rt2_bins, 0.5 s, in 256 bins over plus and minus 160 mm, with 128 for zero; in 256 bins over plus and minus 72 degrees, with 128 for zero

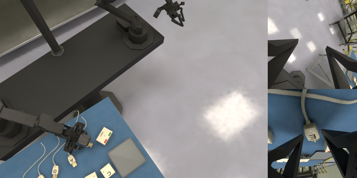R 410 -206 23, 32 19 -93, -49 87 1, 43. L 277 611 201, 73 14 -67, 50 -77 40, 66. Camera 744 -120 1127, -33 25 -91, 65 76 -2

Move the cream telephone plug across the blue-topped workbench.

0 129 128 124 128 128 127 113 128 128 128 128 128 128 0
